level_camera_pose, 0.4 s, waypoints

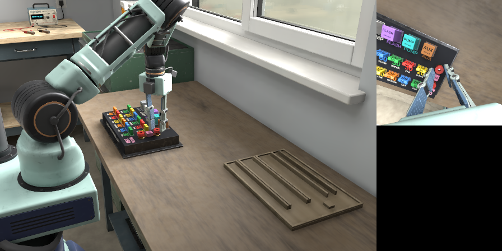R -107 558 1239, 0 100 0, 89 0 -46, 31. Base. Camera 645, 0 41 91, 100 0 0
R473640560500600500589500454031 B500500500

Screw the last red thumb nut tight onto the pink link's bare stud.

R473640560501600500581499442022
